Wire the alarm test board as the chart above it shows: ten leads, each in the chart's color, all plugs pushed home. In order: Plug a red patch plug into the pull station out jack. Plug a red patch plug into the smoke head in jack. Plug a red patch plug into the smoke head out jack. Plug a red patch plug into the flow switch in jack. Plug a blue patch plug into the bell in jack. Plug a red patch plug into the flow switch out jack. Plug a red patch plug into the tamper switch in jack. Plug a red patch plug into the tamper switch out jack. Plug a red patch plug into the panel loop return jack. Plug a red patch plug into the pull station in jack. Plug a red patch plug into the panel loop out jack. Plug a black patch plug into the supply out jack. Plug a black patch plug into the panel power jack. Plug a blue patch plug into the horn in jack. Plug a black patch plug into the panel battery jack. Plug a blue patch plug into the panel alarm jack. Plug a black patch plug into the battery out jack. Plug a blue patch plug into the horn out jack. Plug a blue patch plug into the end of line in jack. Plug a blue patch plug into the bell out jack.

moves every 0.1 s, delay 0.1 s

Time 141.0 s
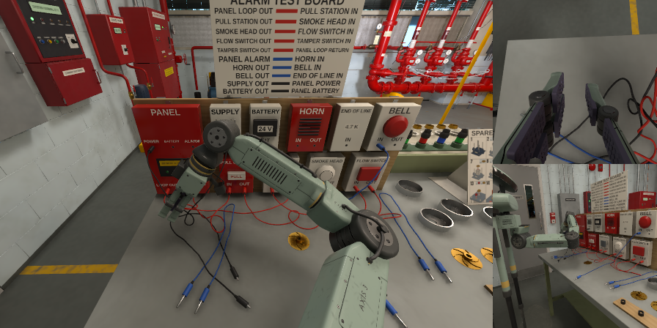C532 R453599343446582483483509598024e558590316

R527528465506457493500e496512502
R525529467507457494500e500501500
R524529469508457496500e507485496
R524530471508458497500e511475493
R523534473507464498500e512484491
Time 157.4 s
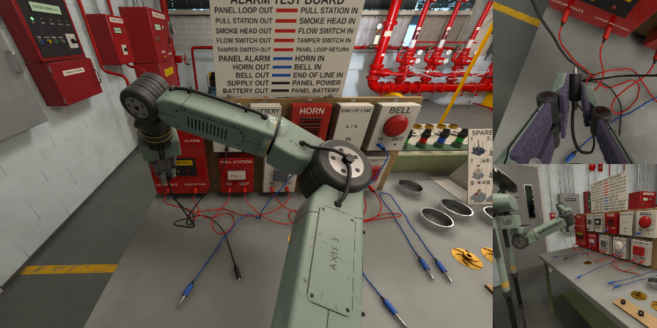C532 R443581370488593535595501532013e533551323

R483492551501516500500e453495508
R491496542501507500500e469501505
R496498529
R499499515
R500500506
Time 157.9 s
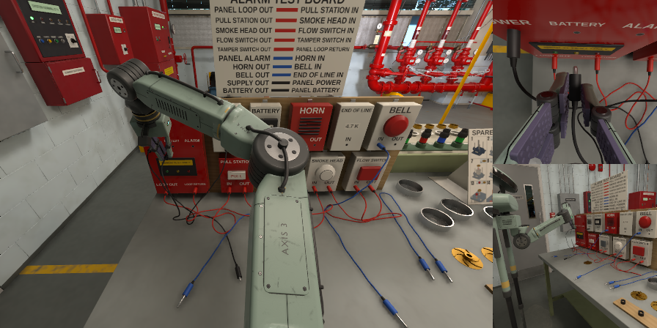C532 R436578392498593537600500504013e512548327

hold
hold
hold
hold
hold
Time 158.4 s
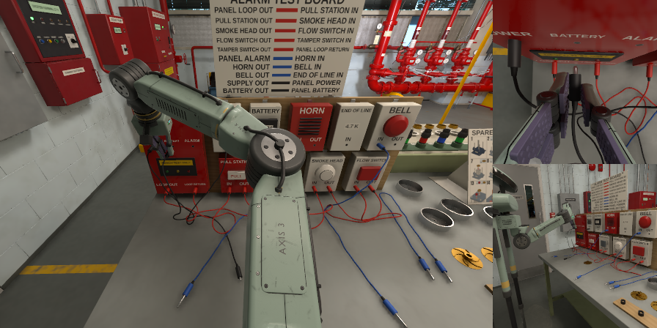C532 R436578394498593537600500505013e511548327

R499499507501501500500
R499499513501502500500
R499499514
R500500511
R500499509
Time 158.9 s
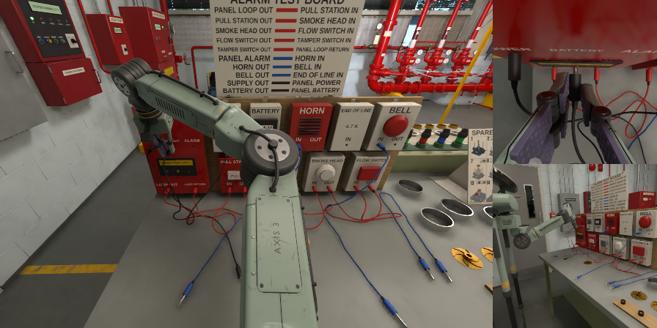C532 R436577398499593538600500503013e508549328

R500500508
R500500507501500500500
R500501508503500500500
R500501506510501500500e512505501
R500501504519501501500e525506501
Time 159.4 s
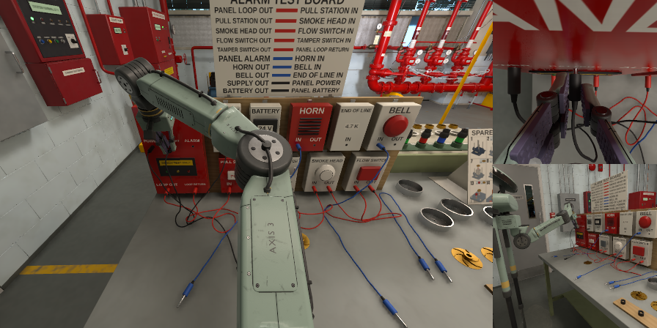C532 R436577401500592540600499503013e508550328

R500501502523500501500e531508500
R501501502524500501500e527513502
R501501502524500501500
R501501501522500501500
R501500503515500501500
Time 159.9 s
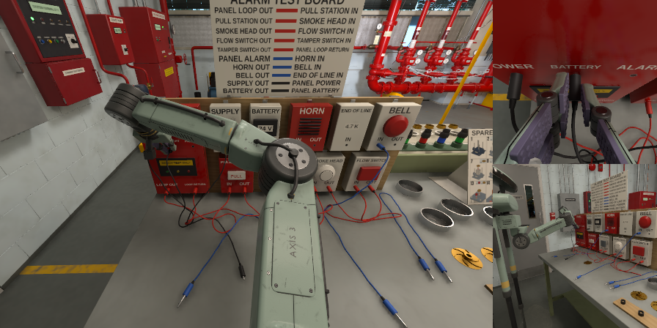C532 R436578401500572569600499501013e519554328

R501501506507500501500
hold
hold
hold
R500501503502500500511
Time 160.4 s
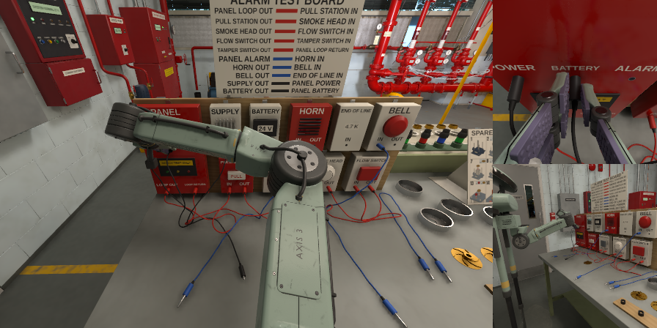C532 R436578401499562578600500502013e522555328

R499501500
R499501499
R499499496
R501497486
R503495474499497500500
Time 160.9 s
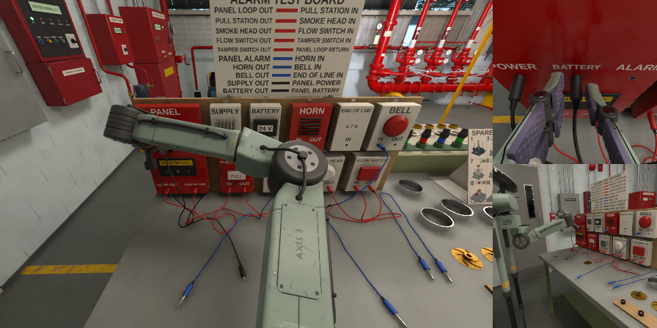C532 R436578398499561579600500502024e523554328

R508498462497487500500e533499490
R512503454495475499500e553508485
R515509454494464498500e562523482
R516513456492457497500e563536480
R516515458492455496500e555543480
